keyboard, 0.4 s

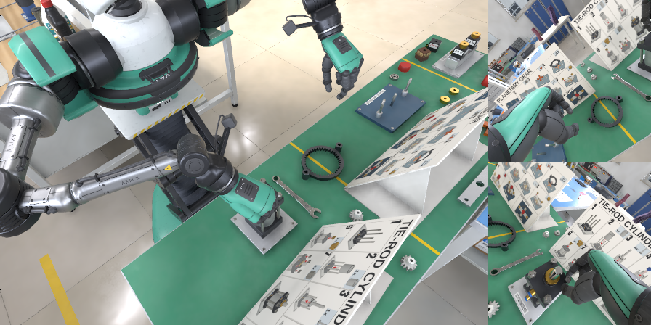R -9 582 311, 3 99 13, 92 3 -39, 6, tips 15 33 124, 15 63 126, 7 45 63, -10 41 56, -22 41 51. L 193 520 606, 1 100 -1, -58 1 81, 11, tips 15 -28 124, 15 -65 125, 6 -43 74, -10 -40 66, -22 -39 59. Base. Camera 733, -6 80 60, 100 8 0

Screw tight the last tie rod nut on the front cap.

R> s2 i1 q42 z2 thumb 0 -2 0 middle 0 0 2 ring 0 -1 2 little 0 -1 1
